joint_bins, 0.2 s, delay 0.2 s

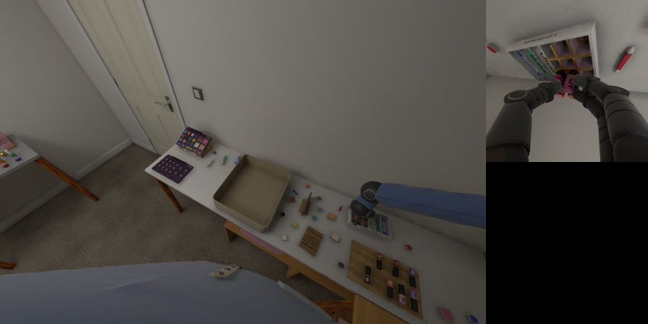R joints 77 51 -122 103 -58 -57 79, 707 -496 88, 43 -48 -76, 48 84 -26, 20, tips 0 -22 177, 15 20 178, -15 21 178. Torso joints 935. Base. Camera 131 17 967, 61 22 -76, 33 -95 -1

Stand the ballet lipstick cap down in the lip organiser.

128 128 129 128 127 128 129 33 128 128 128 128 128 128 128 128 128 128 128 128 128
